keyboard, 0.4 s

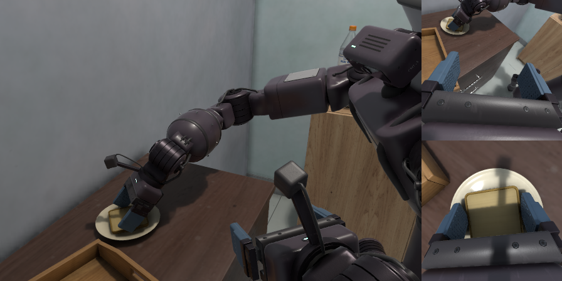R -209 528 683, -61 76 -24, -35 1 94, 86. L 83 303 356, -26 29 92, 95 -7 29, 94. Camera 564, 0 44 90, 100 0 0

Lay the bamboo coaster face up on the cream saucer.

R> r1 z8
